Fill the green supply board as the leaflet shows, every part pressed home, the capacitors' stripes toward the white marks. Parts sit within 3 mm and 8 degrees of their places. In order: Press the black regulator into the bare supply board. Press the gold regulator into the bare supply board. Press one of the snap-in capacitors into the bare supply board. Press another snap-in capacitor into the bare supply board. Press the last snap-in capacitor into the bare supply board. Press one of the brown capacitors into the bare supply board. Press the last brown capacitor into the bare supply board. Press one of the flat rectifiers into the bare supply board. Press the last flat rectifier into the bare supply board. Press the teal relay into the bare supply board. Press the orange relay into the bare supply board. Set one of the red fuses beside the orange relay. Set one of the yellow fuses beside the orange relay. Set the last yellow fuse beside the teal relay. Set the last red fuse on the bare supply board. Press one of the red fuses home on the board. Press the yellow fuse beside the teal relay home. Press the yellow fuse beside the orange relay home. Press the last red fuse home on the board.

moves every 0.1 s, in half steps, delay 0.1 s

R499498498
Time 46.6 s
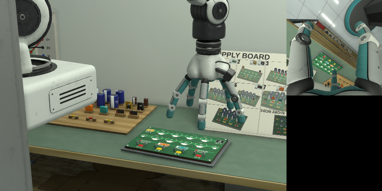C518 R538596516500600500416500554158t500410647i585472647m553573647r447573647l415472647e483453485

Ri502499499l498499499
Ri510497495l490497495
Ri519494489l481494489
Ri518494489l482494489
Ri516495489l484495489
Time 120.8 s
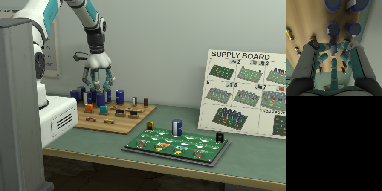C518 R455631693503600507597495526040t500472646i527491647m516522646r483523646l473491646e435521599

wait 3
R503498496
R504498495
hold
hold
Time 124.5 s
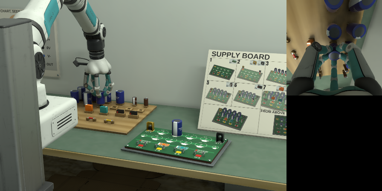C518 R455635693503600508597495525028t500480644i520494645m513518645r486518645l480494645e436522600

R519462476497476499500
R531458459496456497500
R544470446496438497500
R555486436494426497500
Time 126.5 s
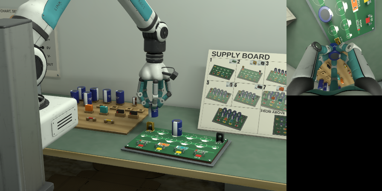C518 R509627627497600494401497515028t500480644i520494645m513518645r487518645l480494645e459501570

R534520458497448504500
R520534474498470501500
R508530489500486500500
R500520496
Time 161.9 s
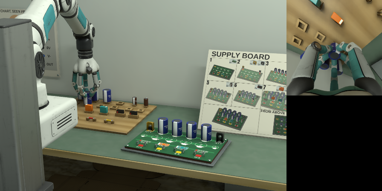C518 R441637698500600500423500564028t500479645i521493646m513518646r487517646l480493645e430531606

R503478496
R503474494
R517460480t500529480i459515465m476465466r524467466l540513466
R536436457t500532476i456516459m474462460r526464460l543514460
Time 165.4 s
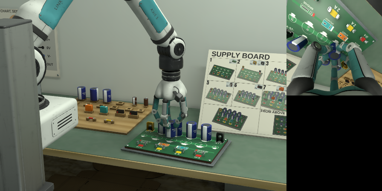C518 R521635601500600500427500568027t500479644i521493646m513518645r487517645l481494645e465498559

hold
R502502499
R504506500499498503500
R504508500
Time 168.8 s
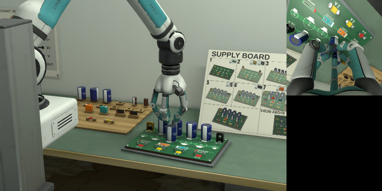C518 R520630605499600501426499567034t500476644i524492645m514521645r486520645l478493645e464497558

R440496598504492498500t500497502l496499501
R436498607505492497500t500497502r498502501l497499501
R433500609506492499500m501501501l498499501
R433498609506492499500r499501501
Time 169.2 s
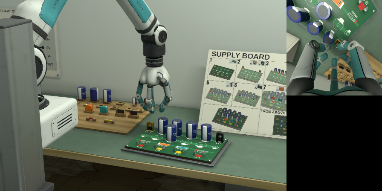C518 R505629631501600504422499562040t500472646i526491646m516523646r484523646l474492646e456498569

R433498611505492497500
R435498610505492497500
R434500608506492499500
R435500610508492498500
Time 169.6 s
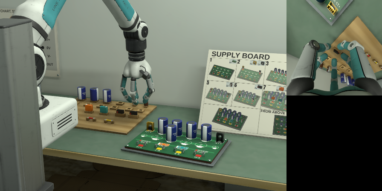C518 R492629652503600506418498558041t500472647i526491646m517523647r483523647l473491646e452502577

R435498610507490496500
R434498608505490497500
R434498608505492497500
R435500610507492496500
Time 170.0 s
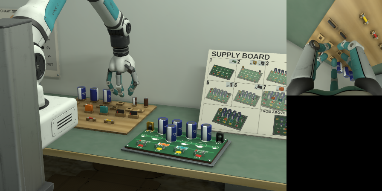C518 R478629677504599510415498552041t500472647i526491646m517523647r483523647l473491646e446510588

R436500607507492496500
R440498601506492499500
R450500582504494500500
R465504559504496498500
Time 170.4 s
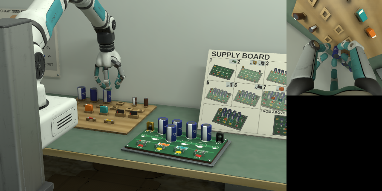C518 R464629701506599514412498547041t500472647i526491646m517523647r483523647l473491646e440523600

R483508532
R496510509
R501506497
R501502497
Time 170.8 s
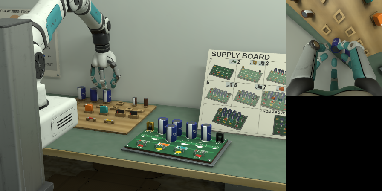C518 R460631707506599515411499546041t500472647i526491646m517523647r483523647l473491646e437531604

hold
hold
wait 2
R503496496
R504496495
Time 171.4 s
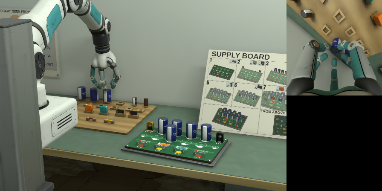C518 R460632707506599515411499546041t500472647i526491646m517523647r483523647l473491646e437532604

hold
hold
hold
R497508495502498499500
R495518494
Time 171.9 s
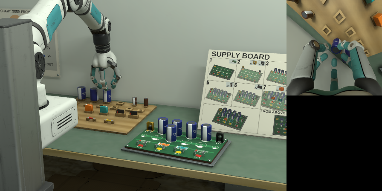C518 R461631707506599515411499546041t500472647i526491646m517523647r483523647l473491646e438531604

R497524495503500501500
R501526497
R502518499
R501508497
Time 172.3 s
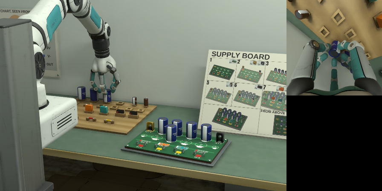C518 R460637706506598517411498545041t500472647i526491646m517523647r483523647l473491646e437532605

R501500497500500500500
hold
hold
Rt500502500i499500500m499498500r501498500l501500500
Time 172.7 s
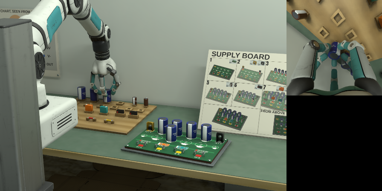C518 R460638707506598516411498545041t500472647i526491646m517523647r483523647l473491646e438533605

Rt500505500i496501500m497495500r503496500l504501500
Rt500505500r503496500
Rt500505500i496502500m497495500r503496500l504502500
Rt500502500i496502500m497496500r503496500l504502500
Ri500501500m499498499r501499499l500501500
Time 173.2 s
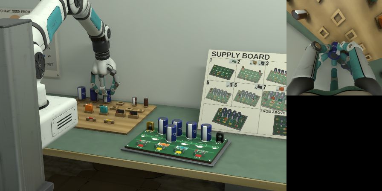C518 R460638707506598516411498545033t500476647i523492647m514519648r485520647l476492647e438533605

Rt500517490i478507487m485480485r515480486l522507487
Rt500531478i461513468m475466466r525466466l539513468
Rt500538470i454515455m471460452r529460453l546515455
Rt500538468i454515452m470459449r529459450l546515452
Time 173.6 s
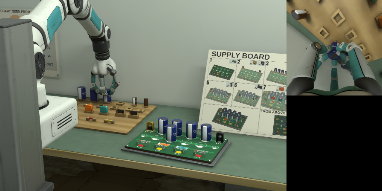C518 R460638707506598516411498545028t500479646i521493645m513518646r487518646l479493645e438533605

Rm470459449r529459450
R501494497m470459448l546515453
R501492497i454514452r529458449
R501486497
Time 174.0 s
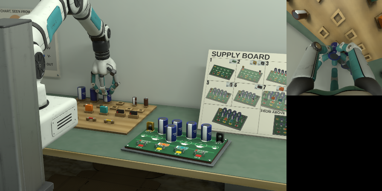C518 R460638707506598516411498545028t500480645i520494645m513518646r488519646l479494645e437533605

R501480497
R502476495
R507470487
R523450466
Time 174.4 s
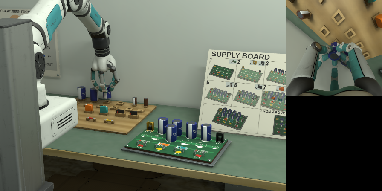C518 R460634706506598516411498545028t500479645i520494645m513518646r488519646l479494645e437531604

R540430439500502500500
R558434412
R568454395
R574476390498502501500
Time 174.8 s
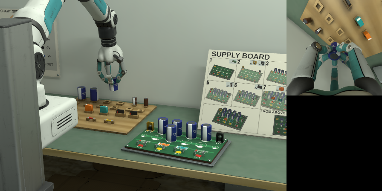C518 R470621691506598517411498546027t500479645i520494645m513518646r488519646l479494645e440516595

R575492389
R575498387500502500500
R573498388
R573498388499502498500
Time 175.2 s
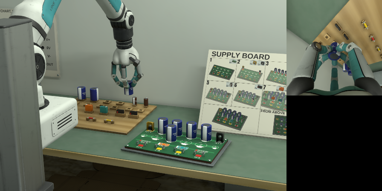C518 R486620667506598517412497547027t500479645i520494645m513518646r488519646l479494645e446503581

R574498390497504499500t500537470i454515451m469459447r528458449
R574498390
R573498388
R573498388500502500500
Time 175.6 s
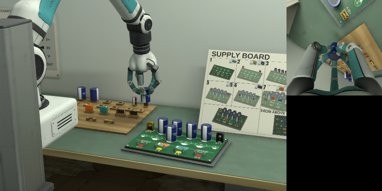C518 R502620643507598516413498549027t500480645i520494645m513518646r487519646l479493645e451496569

R573498388
R573500388
R572500391499502498500
R570500392499504498500
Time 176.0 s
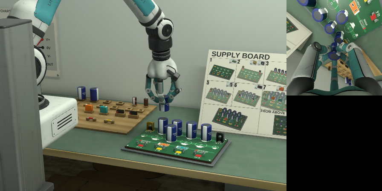C518 R521620616507598517413498550027t500480645i520494645m513518646r487519646l479493645e457492555

R568508395
R555526415
R540544439
R521554467498502501500
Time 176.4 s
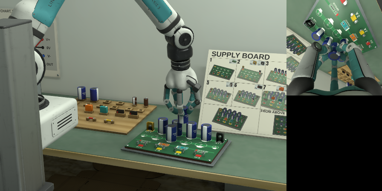C518 R533626597507598517414498551027t500480645i520494645m513518646r487519646l479493645e464494550

R507554487
R499538498499500498500
R497520499
hold
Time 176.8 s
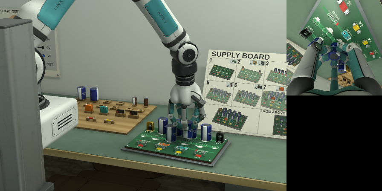C518 R534634596507598516414498551027t500480645i520494645m513518646r487519646l479493645e469497552

hold
hold
Rr528457448l546515454
hold
R496498500
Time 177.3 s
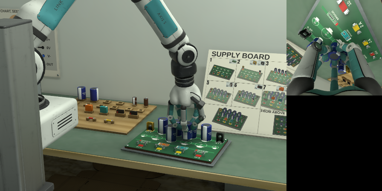C518 R534635596507598516414498551027t500480645i520494645m513518646r487518646l479493645e469498552

hold
hold
hold
R500504500496500505500
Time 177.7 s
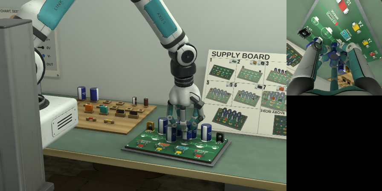C518 R534635596507598516414498551027t500479645i520494645m513518646r487518646l479493645e469498552

R499508498493500508500
R499508498494498505500
R499504498t500537471l545516454
R496504497500500500500
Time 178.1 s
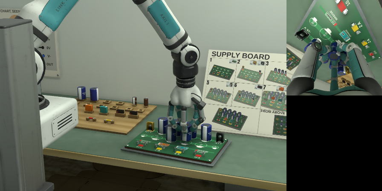C518 R534637596504599512414497551027t500479645i520494645m513518646r487518646l479493645e471500554

R499506498
R499508498
R499512498
R499518498
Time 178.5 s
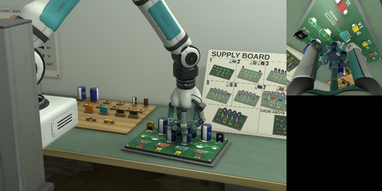C518 R534638596504599512414497551027t500480645i520494645m512518646r487518646l479493645e472500554

R499528498
R497532499
R497530499t500537469i455514453m471459449r530459450l546515453
R499532498
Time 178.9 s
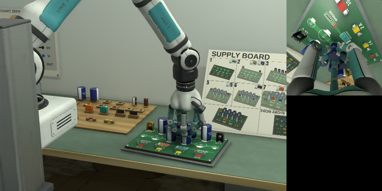C518 R534639596504599512414497551027t500480645i520494644m512518646r487518645l479493644e473501555

hold
hold
R498520501
R498508501
R497500499
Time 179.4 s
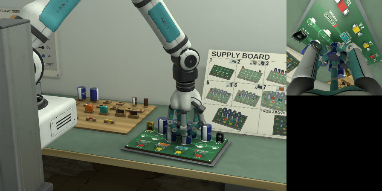C518 R534639596504599513414497551027t500480644i520495644m512518646r487519645l479493644e473501554

R499494498
hold
hold
R499498498t500521487i472509480m481474479r519474479l529509480
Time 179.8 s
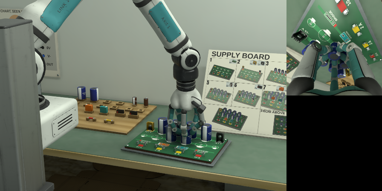C518 R534639596503599512414497551027t500480645i520494644m512518646r487519646l479493645e472501554

Rt500499500i499500500m500499500r500499500l501500500
R499500498i500500501m500500501r500500501l500500501
Ri500500499m500500499r500500499l500501500
Rt500500499i499500499m500500499r500500499l500500499
R500500500i500500499
R497488499t500498499i501500499m501501499r499501499l499500499
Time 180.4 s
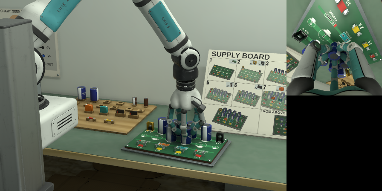C518 R534639596504599512414497551033t500477645i522494645m514520646r485521646l477493646e472501554

R496474502
R491454509
R480444522
R458460553t500500501i501499501m501501501r499501501
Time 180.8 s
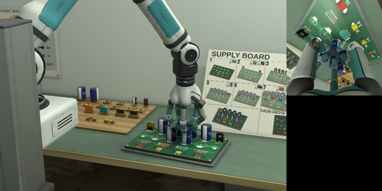C518 R533632597504599512414497551036t500475644i524493644m515521645r485522645l476493645e467497553

R437482582500498500500t500498502i502499502m501502501l498499501
R424496598502498499500t500497502i503498502
R419498605m501501500
R416498608502498499500r499500500l498499501
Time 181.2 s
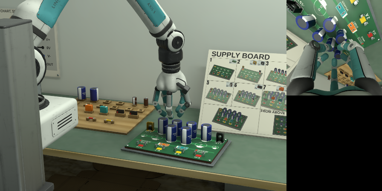C518 R521629613504599512414497550038t500474646i525492646m516522646r484523646l475492645e462496559

R416498608
R417498606503498501500t500499500
R417498606
R418498608502498499500
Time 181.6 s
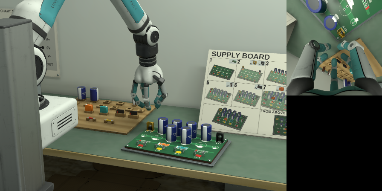C518 R503629637505599513413498549040t500472646i526492646m516523646r483523646l473491646e454498569

R418500608502498499500
R419498605504498500500
R419498605504498500500
R417498606
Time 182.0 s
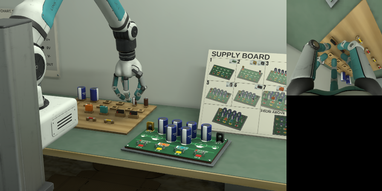C518 R484629661505599514412498548041t500472646i526492646m516523646r483523646l473491646e447503580

R418500608502498499500
R420498607
R420498607502498499500
R420498607
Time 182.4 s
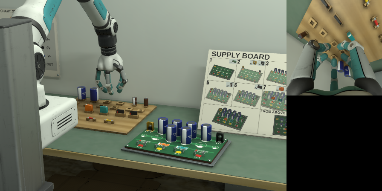C518 R466629685506599514412499547041t500472646i526492646m516523646r483523646l473491646e440513593

R423498600504498500500
R437500582
R452502561503498501500
R476508533
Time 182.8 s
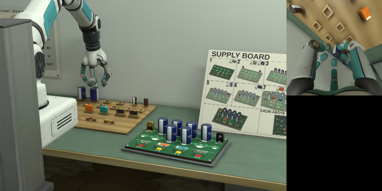C518 R450629707506599515411499546041t500472646i526492646m516523646r483523646l473491646e432528604

R492512511
hold
R502500499
hold
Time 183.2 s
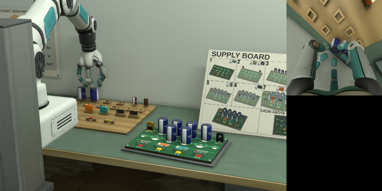C518 R446631712506599516411498545041t500472646i526492646m516523646r483523646l473491646e431534607

hold
hold
hold
R503498494
hold
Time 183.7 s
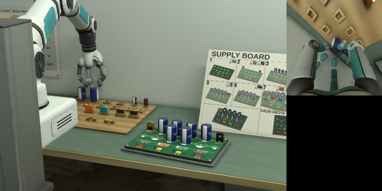C518 R446631712506599516411498545041t500472646i526492646m516523646r483523646l473491646e431534607

R503496496
hold
hold
hold
R501508497499498498500
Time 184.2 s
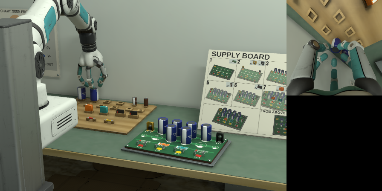C518 R446631712506599516411498545041t500472646i526492646m516523646r483523646l473491646e431534607

R500520496
R498526496
R499524498
R501516497
